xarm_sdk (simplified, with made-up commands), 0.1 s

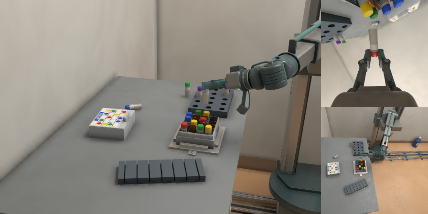R 647 -504 161, -34 -87 -35, 82 -46 34, 19. Base. Camera 1861 -372 635, -88 -22 -41, -24 97 0
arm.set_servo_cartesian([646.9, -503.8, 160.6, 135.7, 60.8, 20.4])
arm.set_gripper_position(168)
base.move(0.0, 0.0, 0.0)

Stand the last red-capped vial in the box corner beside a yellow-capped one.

arm.set_servo_cartesian([670.6, -477.3, 158.6, 163.1, 78.6, 51.0])
arm.set_gripper_position(116)
base.move(0.0, -0.2, 0.0)
